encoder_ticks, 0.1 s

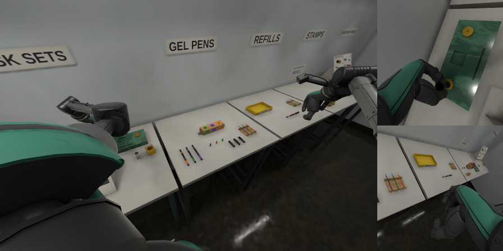R joints 81 -5 -21 26 14 -68 9, 728 -93 267, 0 -1 -100, 100 9 -1, 26, tips 16 19 107, 16 76 108, 6 43 75, -10 40 66, -22 39 60. L joints 70 40 100 58 -57 -80 -78, 213 757 94, -31 -14 -94, -85 -39 34, 13, tips 16 -31 124, 24 -55 124, 6 -64 125, -9 -41 57, -21 -40 51. Torso joints 360. Base. Head 35 38. Camera 84 50 580, 63 45 -63, 57 -82 -2
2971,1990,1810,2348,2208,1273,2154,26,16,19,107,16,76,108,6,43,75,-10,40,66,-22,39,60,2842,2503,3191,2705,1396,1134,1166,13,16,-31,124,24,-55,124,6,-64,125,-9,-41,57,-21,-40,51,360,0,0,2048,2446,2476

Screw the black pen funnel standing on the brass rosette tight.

2970,1990,1810,2350,2208,1272,2154,27,16,18,107,16,76,108,6,43,74,-10,40,66,-21,39,60,2842,2507,3189,2698,1392,1133,1170,11,16,-30,124,24,-56,124,6,-65,125,-9,-41,57,-21,-40,51,360,0,0,2048,2446,2475
